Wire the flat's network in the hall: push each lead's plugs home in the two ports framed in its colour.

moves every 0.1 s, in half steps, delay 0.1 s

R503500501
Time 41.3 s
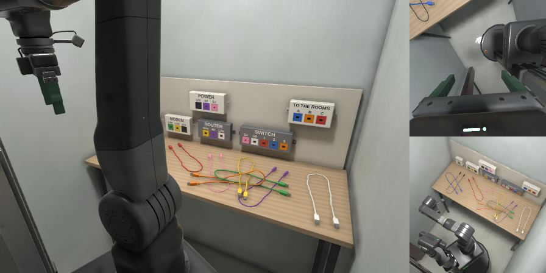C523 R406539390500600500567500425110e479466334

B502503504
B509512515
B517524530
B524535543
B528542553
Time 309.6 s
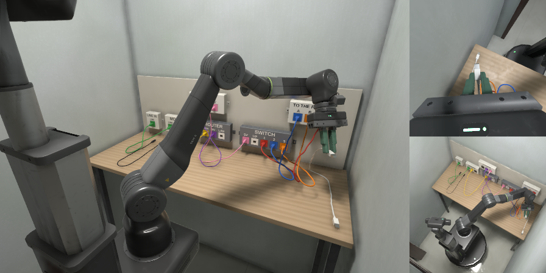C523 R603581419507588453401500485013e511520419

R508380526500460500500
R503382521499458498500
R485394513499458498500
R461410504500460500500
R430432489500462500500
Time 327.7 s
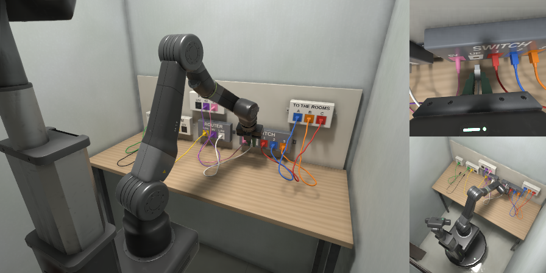C523 R555618497523587543589499455013e484509427

R504498516
R506498515
R506498510
R505500509
R503504510
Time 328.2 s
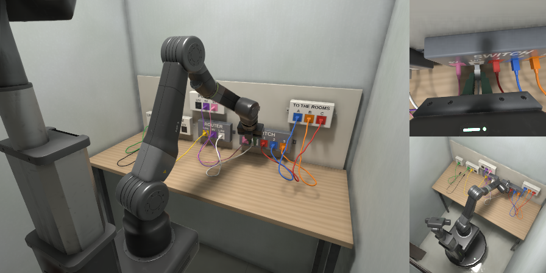C523 R557618501523587543589499455013e485511429

R504502511
R504498511
R504498511
R503498510
R505498509
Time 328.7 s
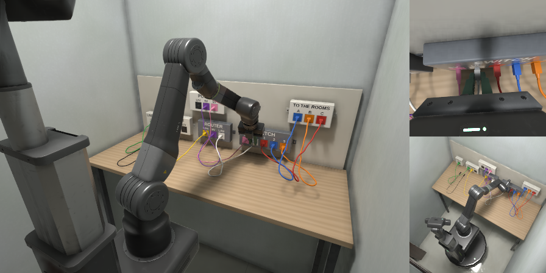C523 R558618503522588543589499455013e486512431

hold
hold
R507498517
R512496525
R511496524
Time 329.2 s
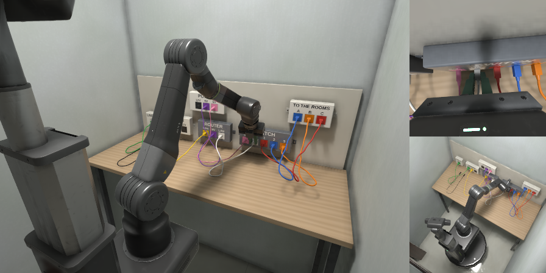C523 R559618504521588542589500455013e487513432

hold
hold
R510496522
R512496525
hold
R511496524
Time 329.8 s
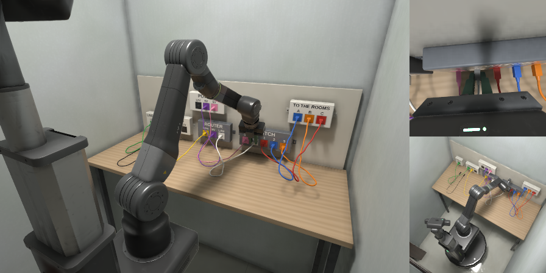C523 R559618504521589541589500455013e488513433

R504496511
R499496498
R496496497
hold
R497496499
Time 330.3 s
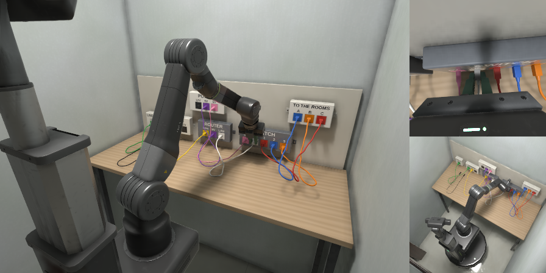C523 R559618504522588543589499455013e487512431

hold
R497496499502500499511
hold
hold
hold
hold
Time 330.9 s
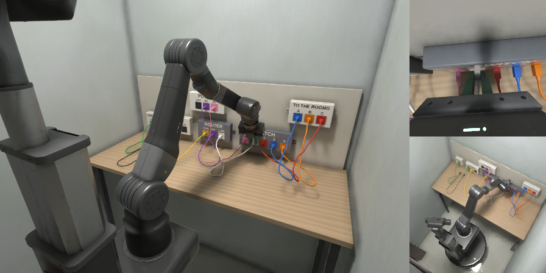C523 R558618504523587543589499454024e486512431

hold
hold
hold
R494486490
R486472478500500500497
R469462465500504500500
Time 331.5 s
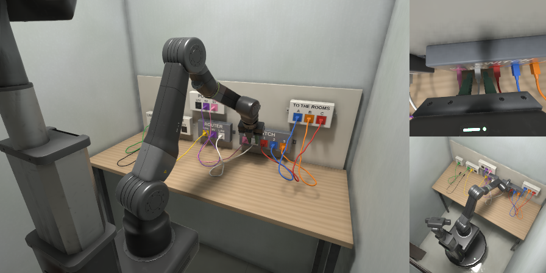C523 R557615502523587543589499455024e484510428

R450460457498508501500
R421474453498514501500
R397492452497522502500
R385502455497526502500
R382504458497526502500
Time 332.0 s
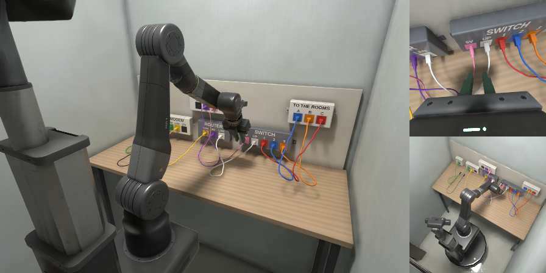C523 R534610489529588537580499441021e467502414

R381504464497528504500
R380504466497530504500
R379506469497532504500
R379506472498532505500
R378506475498532505500
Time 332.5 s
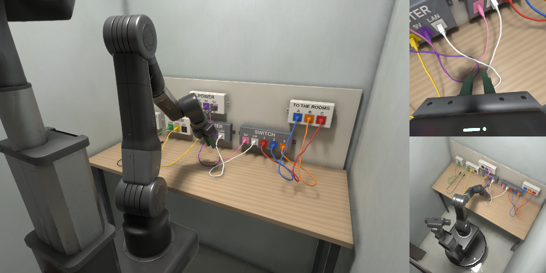C523 R501611480535590526561499420021e455498401

R377506477497532506500
R376508483497534506500
R376508487497534506500
R373508491498534508500
R373508494499536507500
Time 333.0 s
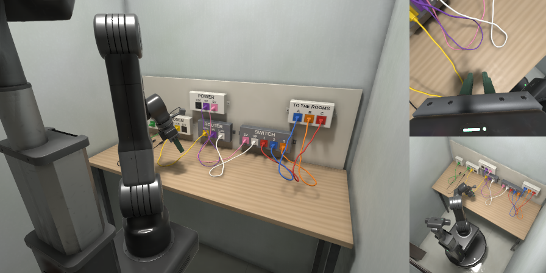C523 R466613476538592513533500406021e450498400

R374508500499538507500
R372508505498538508500
R372508510498538508500
R372508512498540508500
R371508520499540510500
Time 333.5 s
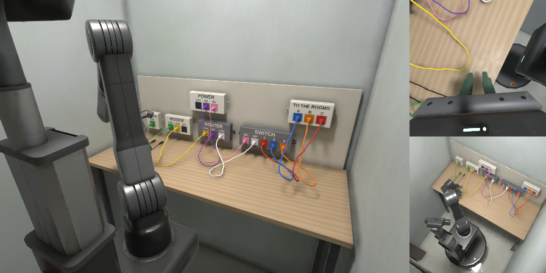C523 R431615477536593499497500400021e437501412

R373508528500540509500
R377508535500542509500
R383510541500542509500
R402522541501536506500
R426534535500526504500
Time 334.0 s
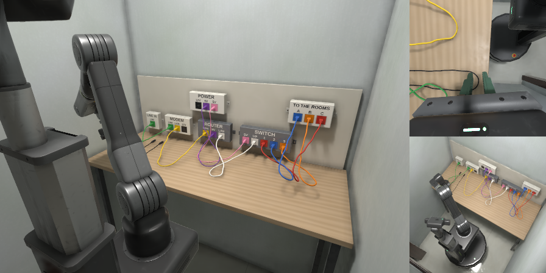C523 R399618487528595489461501408021e420510427

R459536521500516504500
R486532508
R498518501
R500506500
hold
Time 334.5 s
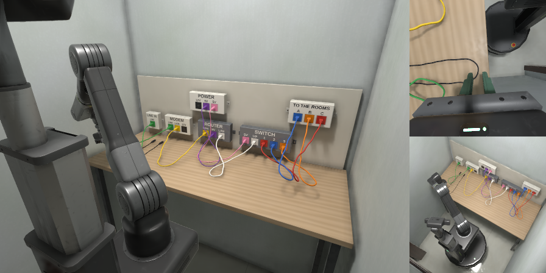C523 R394625490526596487455500411021e415514432

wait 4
R503500498
hold
hold
R502498499
hold
R506504499
R511514496500498500500
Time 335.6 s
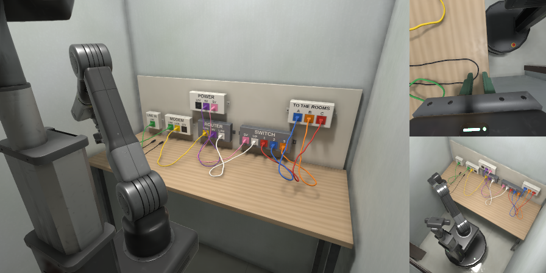C523 R394625490526596487455500411021e415514432

R517524493500494500500
R520534491500492500500
R517536490
R509534495500498500500
R503526498
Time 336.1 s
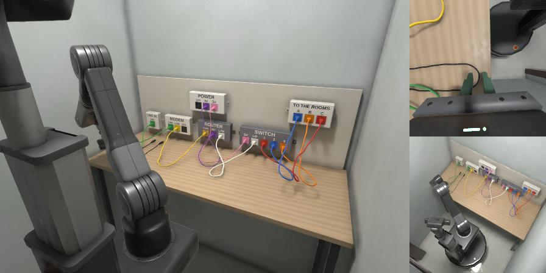C523 R398633488527596488459500409021e414516434

R502520499
R502512499
hold
hold
R502498499501500502479
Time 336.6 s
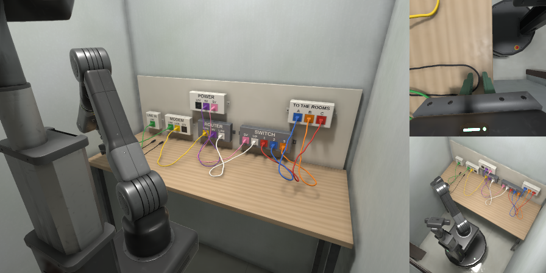C523 R398637488527596488459500409021e413517436

hold
hold
hold
hold
hold
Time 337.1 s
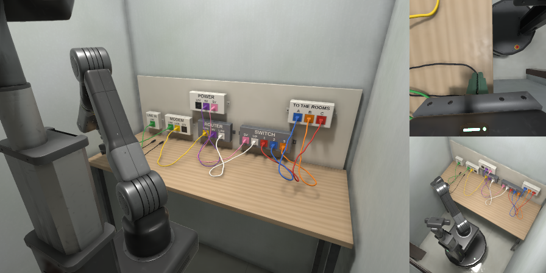C523 R398637488526596489459500409002e413517436

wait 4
R499484498
R499464498
R499442494
R500428488500498500500
R498424480
R494424473499496498500
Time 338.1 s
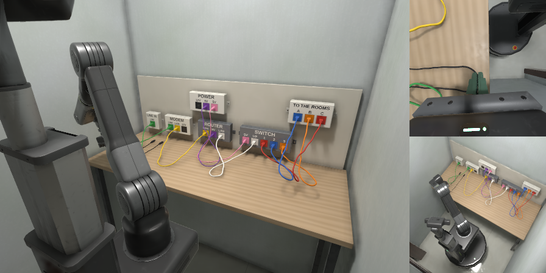C523 R398624486526596489460501408002e419510427

R492424473
R492426473498496501500
R493426472498496501500
R493426472500496500500
R497430470500494500500
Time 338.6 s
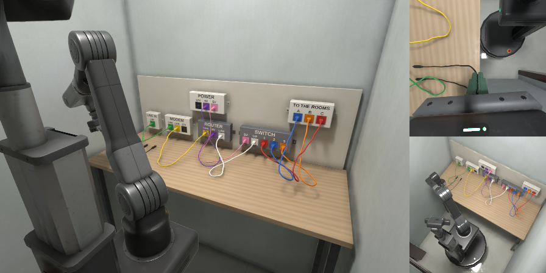C523 R395603479526596490463500407002e426504415

R504438470500492500500
R522460469500484500500
R542484469499476498500
R560500468499470498500
R567508469500466500500
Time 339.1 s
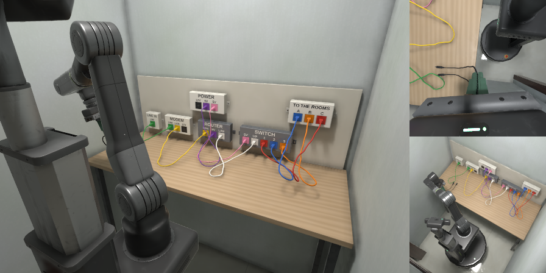C523 R401592470528596494479500402002e437500404

R571512467500464500500
R572514469500464500500
R571518471500466500500
R569524475500470500500
R563534478500472500500
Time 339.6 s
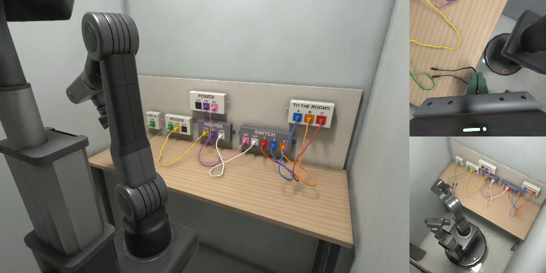C523 R420596462528596504512500401002e451498391

R562542484500472500500
R561546486500472500500
R561546486500472500500
R561544486500472500500
R563544485500474500500
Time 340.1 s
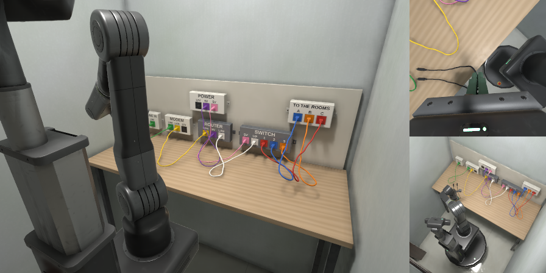C523 R438608457526596511539500408002e457498385

R563546485500474500500
R561546486502474499500
R562544488502476499500
R563544490499480498500
R563546490499482498500
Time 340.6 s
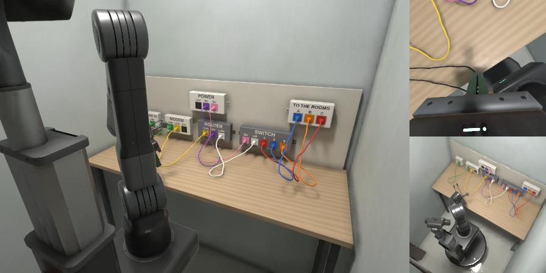C523 R455621454522596517560501420002e456498384

R563546490500484500500
R563544490500484500500
R560540492502484499500
R544532493502488499500
R529520495500492500500
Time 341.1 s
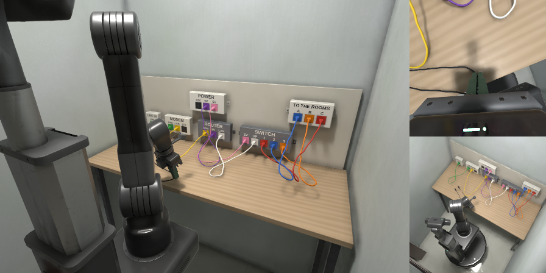C523 R472634451519596521572500430002e452498396

R515510498
hold
hold
hold
hold
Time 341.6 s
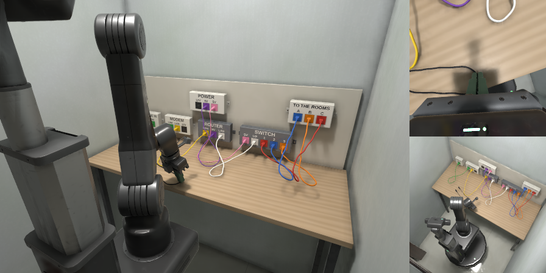C523 R474635451519596521573501432002e452498399

hold
R501500502
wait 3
R500500500499500498522
hold
R500500500500500500500
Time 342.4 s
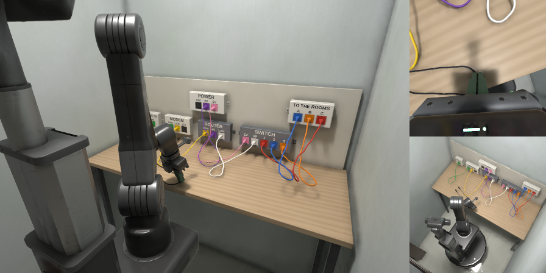C523 R474636451520596521573500432002e452498399

hold
hold
hold
hold
hold
R499492498
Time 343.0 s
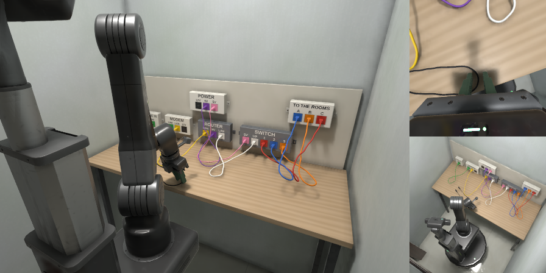C523 R474636451520596521573500432024e452498399

R498478497
R497454495500500500512
R494426494
R493420492
R497436495
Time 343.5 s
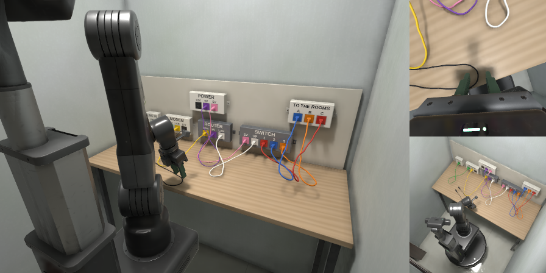C523 R473623450519596521573500432036e455499374

R499460498
hold
hold
R501500502
hold
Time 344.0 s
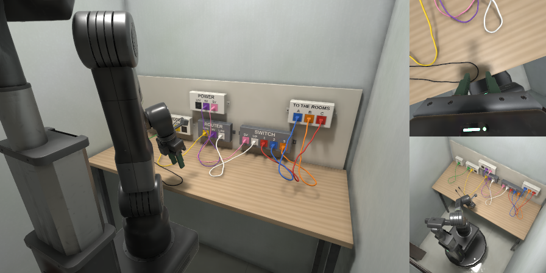C523 R473616449520596521573500432036e456500368

R496500514502494499494
R490502535502484499500
R480502562503468498500
R468502589505452497500
R458502601505442497500
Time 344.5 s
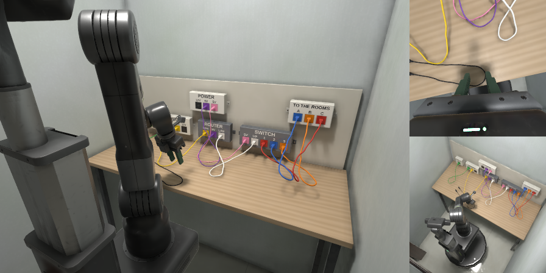C523 R468616462515595527587500451030e455498379

R451502601508440498500
R445500593509438500500
R441500583509436500500
R437500576509438500500
R434502569508438502500
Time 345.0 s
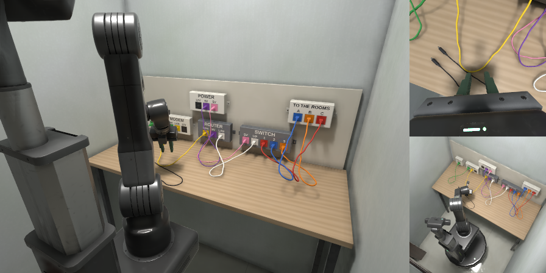C523 R453617487497592538600500508030e451498399

R430502563508438502500
R425500554508438502500
R428508543506442503500
R436522534505454504500
R453532522502470503500
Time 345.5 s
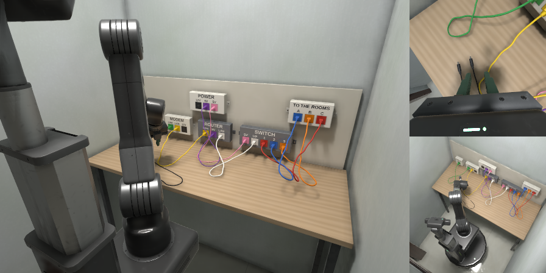C523 R433619502475590536581500558030e447501415

R473532513501484502500
R490522506
R498510501
hold
hold
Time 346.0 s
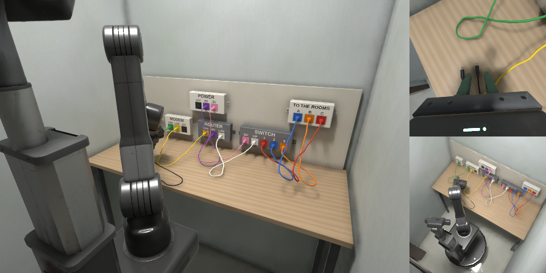C523 R430625504471589534577500564030e446503421

hold
hold
R503498496
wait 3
R497510502501500502496
R492520507
R489532513503500501500
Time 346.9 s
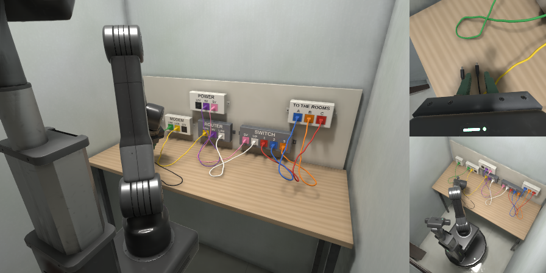C523 R429626504471589535577500564030e445504424

R487538514504500503500
R491536509
R496530505
R498522501
R501514497
